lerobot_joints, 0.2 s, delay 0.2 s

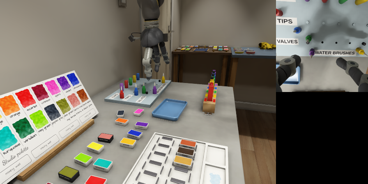R joints -51 47 -22 94 5 50 59, 551 317 113, 3 -6 -100, 63 -77 7, 78, tips 0 -59 176, 30 125 157, 0 42 178, -30 119 162. Torso joints 830. Base. Camera -135 738 302, 84 -42 -34, -46 -89 -4
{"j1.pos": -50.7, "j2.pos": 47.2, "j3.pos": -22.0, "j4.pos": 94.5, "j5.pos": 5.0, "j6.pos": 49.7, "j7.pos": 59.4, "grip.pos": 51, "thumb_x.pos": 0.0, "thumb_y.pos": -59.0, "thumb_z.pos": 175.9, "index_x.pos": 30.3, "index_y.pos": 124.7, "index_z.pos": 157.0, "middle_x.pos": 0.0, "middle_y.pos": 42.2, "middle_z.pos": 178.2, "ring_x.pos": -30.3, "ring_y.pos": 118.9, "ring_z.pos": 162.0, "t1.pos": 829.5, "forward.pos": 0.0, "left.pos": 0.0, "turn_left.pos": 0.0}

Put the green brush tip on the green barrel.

{"j1.pos": -49.9, "j2.pos": 50.4, "j3.pos": -17.0, "j4.pos": 88.6, "j5.pos": 1.9, "j6.pos": 49.8, "j7.pos": 49.7, "grip.pos": 32, "thumb_x.pos": 0.0, "thumb_y.pos": -41.5, "thumb_z.pos": 176.0, "index_x.pos": 30.3, "index_y.pos": 125.5, "index_z.pos": 156.7, "middle_x.pos": 0.0, "middle_y.pos": 29.2, "middle_z.pos": 178.3, "ring_x.pos": -30.3, "ring_y.pos": 124.4, "ring_z.pos": 156.4, "t1.pos": 829.6, "forward.pos": 0.0, "left.pos": 0.0, "turn_left.pos": 0.0}
